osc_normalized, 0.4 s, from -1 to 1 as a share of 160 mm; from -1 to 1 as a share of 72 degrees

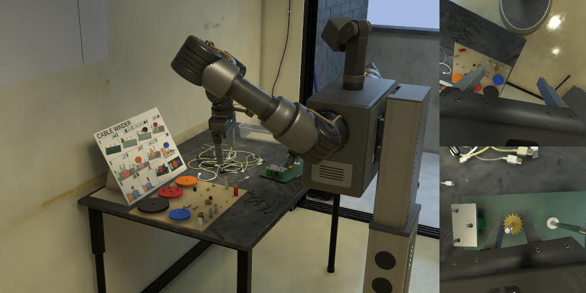R 423 -502 35, 42 1 -91, 2 -100 0, 40. L 397 145 316, -2 -13 -99, -18 98 -12, 110. Base. Camera -340 1594 925, 44 -83 -34, -89 -46 0

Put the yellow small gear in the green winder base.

[0.000, 0.000, 0.000, 0.000, 0.000, 0.000, 0.44, 0.473, -0.299, -0.109, -0.260, 0.114, 0.446, -1.00, 0.000, 0.000, 0.000]
